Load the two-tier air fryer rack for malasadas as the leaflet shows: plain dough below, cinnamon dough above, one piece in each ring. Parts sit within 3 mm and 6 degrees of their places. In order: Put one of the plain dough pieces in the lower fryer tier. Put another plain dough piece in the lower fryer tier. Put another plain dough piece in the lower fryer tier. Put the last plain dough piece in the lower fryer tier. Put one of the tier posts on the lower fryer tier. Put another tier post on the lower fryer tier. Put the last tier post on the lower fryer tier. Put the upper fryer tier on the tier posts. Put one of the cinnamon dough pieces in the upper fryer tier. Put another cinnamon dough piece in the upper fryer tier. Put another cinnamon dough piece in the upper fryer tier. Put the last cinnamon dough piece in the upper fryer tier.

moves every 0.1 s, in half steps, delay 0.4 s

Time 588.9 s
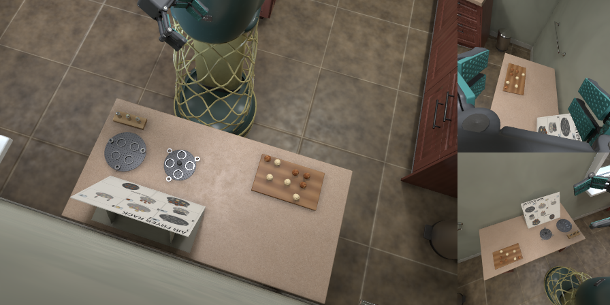C571 R487690396576549458461483410112e333669467

hold
R502500498
R503504495
R505510487502502500500
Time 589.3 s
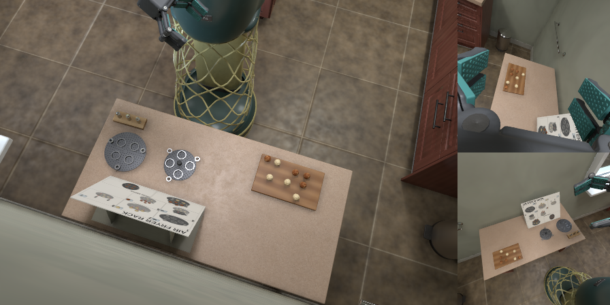C571 R486690396576549458461483410112e333669468

R506516479504504503500e510498480
R510522471505504503500e512498472
R513530464505506503500e517496465
R515536456505506503500e520494459
R518542451505508503500e524496454
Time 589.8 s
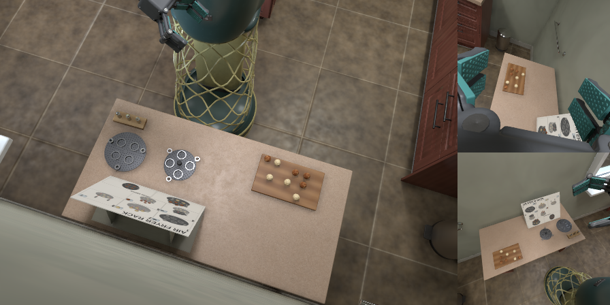C571 R487691395576549457460483410112e333669467

R519548447507508506500e529498447
R522556443507508506500e532500441
R525564438507510506500e537502436
R527572436507512506500e543504431
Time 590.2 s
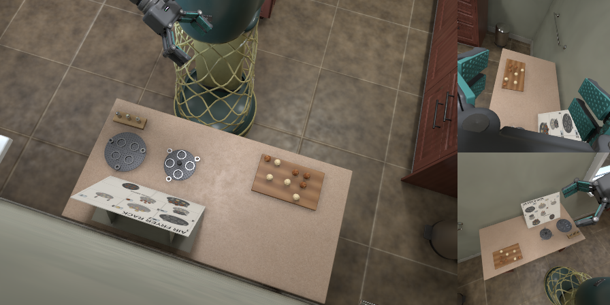C571 R489697387573553457457486411112e337668459

R531580437507512506500e545510428
R535586436507510507500e550514422
R537594436507510507500e555520419
R541600439505510505500e559524420
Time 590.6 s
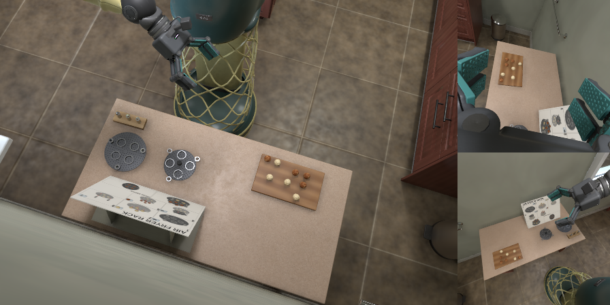C571 R494709374568558455452489413112e344669446

R546604444505510505500e561530419
R549606449505510505500
R552612455503510505500
R555616462501508504500
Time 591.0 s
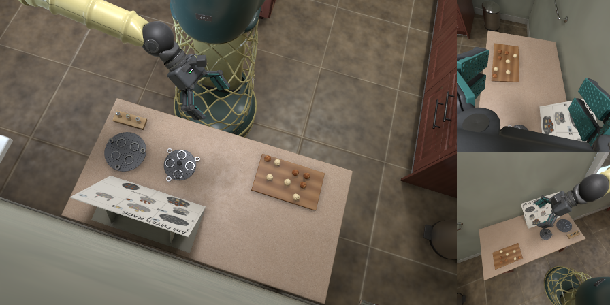C571 R501727360562564454446492416112e355672429

R558616467502506502500e570556426
R562614476502506500500e575556432
R564614484e576560436
R567612491500504500500e577566440
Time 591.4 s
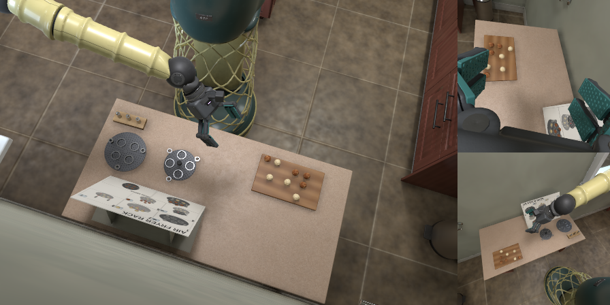C571 R511751348556568452441493420112e369680411

R568608497e574570446
R570602506e575570452
R571596512499500496500e576568458
R570592518e568566465
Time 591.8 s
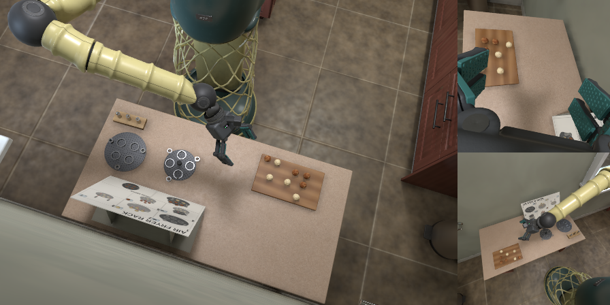C571 R524776342553569451438493422112e385692396

R567584522499498496500e565568470
R564578525499498494500e562564476
R562570529499498494500e557560481
R559562530499498494500e556554485
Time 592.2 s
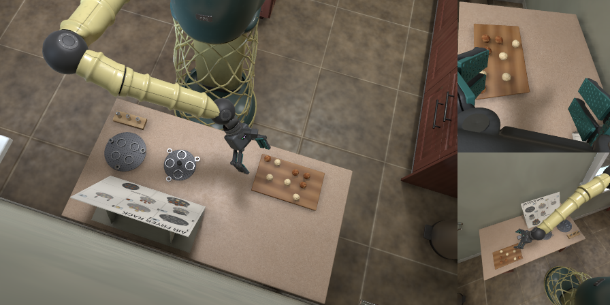C571 R539799342554569451437494423112e402706385

R553554531499496494500e549548490
R547546528499496494500e542544492
R542538527499498494500e540534494
R534528523499498496500
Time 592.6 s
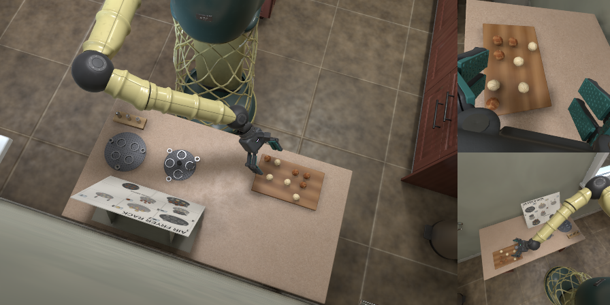C571 R554816347557566451437496422112e416720379

R528526522500498498500e523528497
R520518514500498498500e519518498
R513510509e515508499
R507506506500500498500e506506499
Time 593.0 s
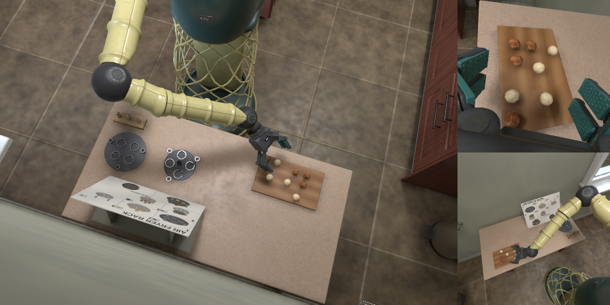C571 R564826353561563452439499421112e426729377

hold
hold
hold
hold
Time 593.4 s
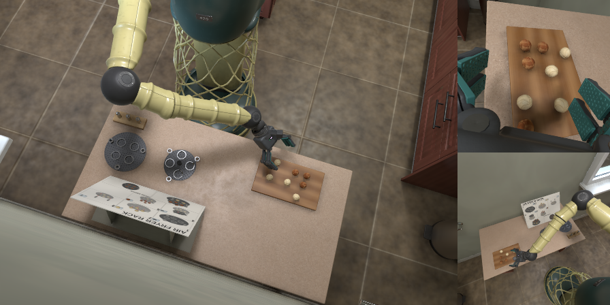C571 R569831356562562453440500420112e431733377

R500514502500500500460
R500526502500500500460
R500530500500500500460
R500524498500500500460
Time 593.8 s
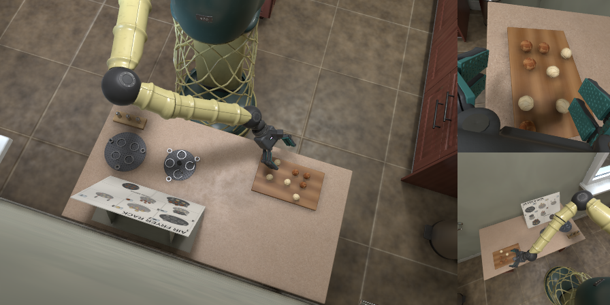C571 R570831356563562453440500420112e431733377

R500516500500500500469
hold
hold
hold
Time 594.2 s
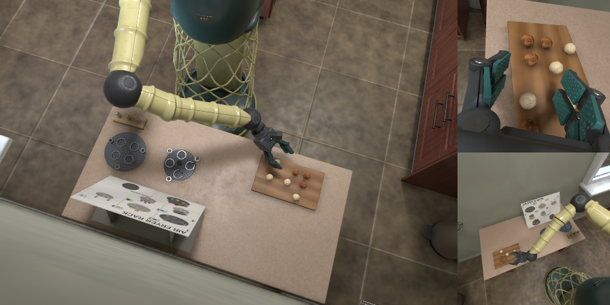C571 R569836356563562453440500420065e431738377

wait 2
R492512500
R484526501
R485532501
R494530501
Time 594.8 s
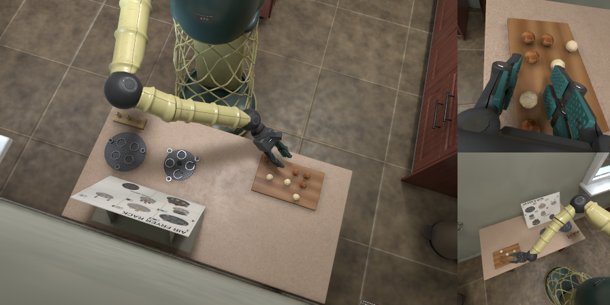C571 R569837356563562453440500420041e431740377

R500520502
hold
hold
R500498500500500500485
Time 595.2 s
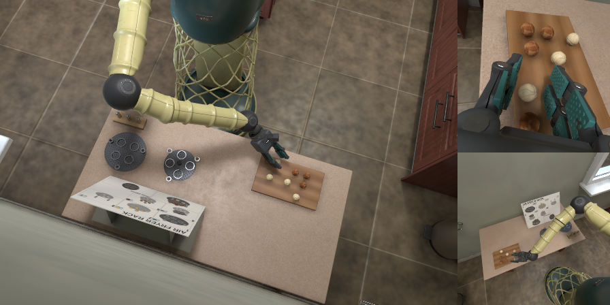C571 R567842356563562453440500420042e429744377

hold
hold
hold
R500500500
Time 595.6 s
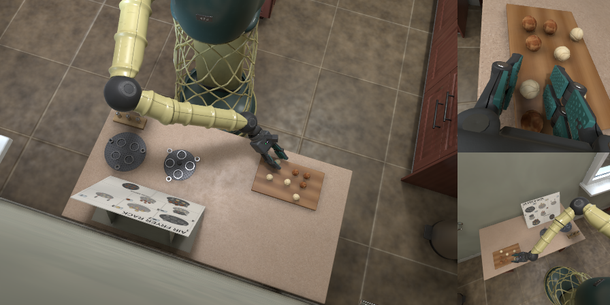C571 R567844356563562453440500420042e429746378

hold
hold
hold
hold
hold
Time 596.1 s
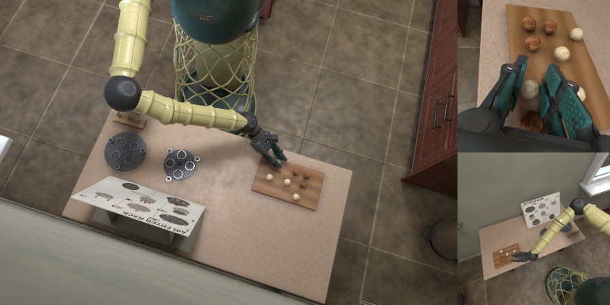C571 R567844356563562453440500420027e429746378

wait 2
R500488500
R500474500
R500470500
R500474500
R500484500
hold
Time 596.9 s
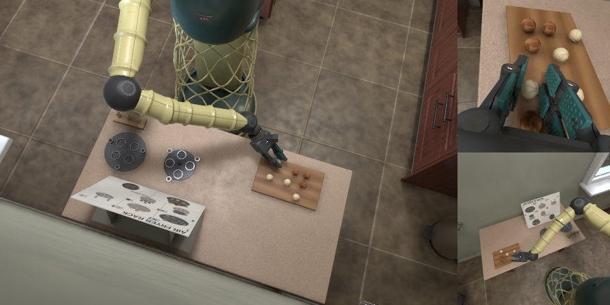C571 R567842356563562453440500420027e429745377

hold
R492482498
R478466500
R445466499500506500500e452466505
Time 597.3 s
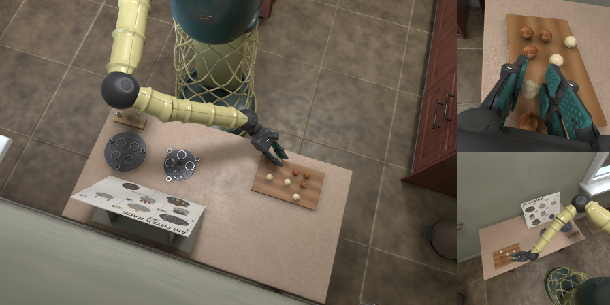C571 R567838356563562453440500420027e428741377

R414476499500514500500
R396486497500518500500
R392496499502518500500
R392498499500518502500
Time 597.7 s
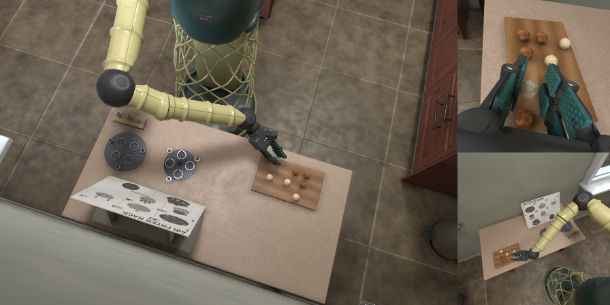C571 R563834356562562453439500420027e426737377

R392500499500518502500e418494524
R392502499502518500500e415490528
R392502499502518500500
R392502499500518500500
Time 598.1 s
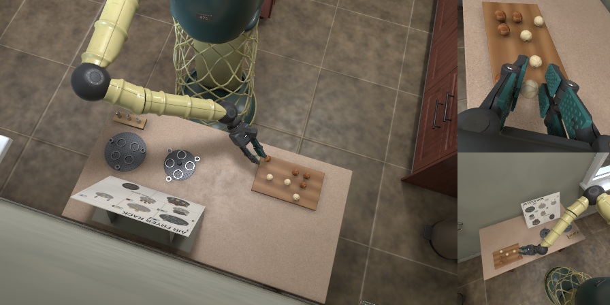C571 R541831356556562445430500429027e408735380

R392504499500518502500
R390502498502518502500
R392502499502518500500
R392502499500518500500e423492548
